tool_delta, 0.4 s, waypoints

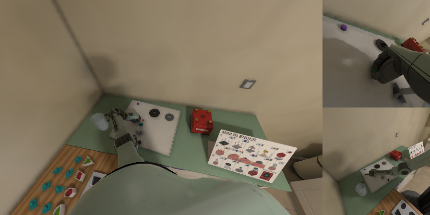R -247 869 577, 5 100 3, 86 -6 50, 8, tips 20 44 148, 31 72 150, 8 70 149, -14 49 76. Base. Head -29 49. Camera 893, 0 76 65, 100 0 0

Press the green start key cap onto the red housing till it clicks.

R500501491500500500492t501510497i499495498m500495498r500501496 B500500500
